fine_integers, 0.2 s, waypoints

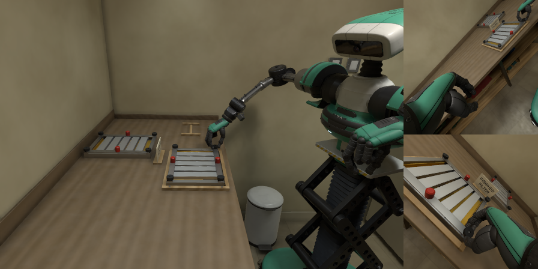R 443 -372 46, 0 1 -100, 100 -4 0, 18, tips 16 31 124, 25 64 126, 7 64 125, -11 42 56, -22 42 51. L 328 311 284, -1 0 -100, -88 48 1, 16, tips 15 -31 125, 23 -61 126, 7 -62 126, -10 -40 66, -21 -39 59. Base. Camera 836 711 573, -26 -89 -38, -96 27 3
44333,-37230,4557,-22646,-21711,-79,1810,1565,3100,12386,2464,6445,12563,685,6376,12490,-1055,4245,5605,-2202,4180,5099,32758,31055,28398,15981,-26904,-90,1558,1548,-3118,12482,2328,-6150,12572,670,-6203,12564,-998,-4005,6587,-2148,-3923,5911,0,0,0

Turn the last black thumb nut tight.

44354,-37581,4741,-22777,-21667,8,288,1591,5447,11483,2110,4725,11954,639,5197,11918,-1076,4270,5573,-2161,4177,5097,32713,30996,28437,15985,-26910,-93,1565,1534,-3135,12499,2325,-6145,12573,667,-6198,12566,-1003,-3999,6586,-2123,-3923,5847,7,-12,-2
